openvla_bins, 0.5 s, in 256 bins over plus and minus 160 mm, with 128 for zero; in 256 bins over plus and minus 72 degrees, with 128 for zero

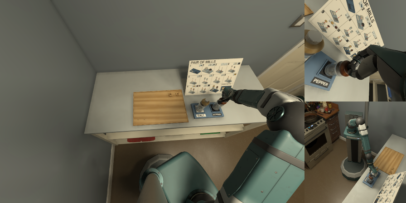R 515 -21 808, 30 49 82, 14 -87 47, 19, tips 15 28 124, 24 62 125, 7 63 125. Base. Head 62 62. Camera 885, 0 -47 -88

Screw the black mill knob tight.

129 128 127 134 123 163 10 128 128 128 128 127 128 128 127 128 128 128 128 128 128
